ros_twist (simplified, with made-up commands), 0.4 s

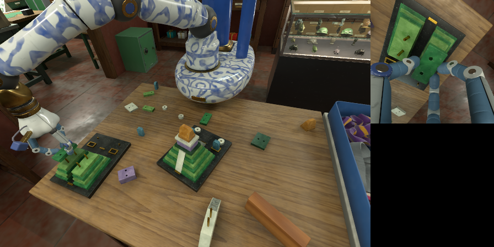R 612 -282 909, 1 4 -100, 0 -100 -4, 25, tips 0 -31 146, 12 11 143, -11 11 143. Base. Camera 777 231 1318, -65 -31 -69, -37 93 -7

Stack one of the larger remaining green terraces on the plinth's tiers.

twist: {linear: {x: -0.002, y: -0.001, z: -0.014}, angular: {x: 0.04, y: -0.01, z: 0.00}}
gripper: {position: 0.011}
thumb: {thumb_x: 0.000, thumb_y: 0.000, thumb_z: 0.000}
index: {index_x: 0.000, index_y: 0.000, index_z: 0.000}
middle: {middle_x: 0.000, middle_y: 0.000, middle_z: 0.000}
cmd_vel: {linear: {x: 0.000, y: 0.000}, angular: {z: 0.000}}
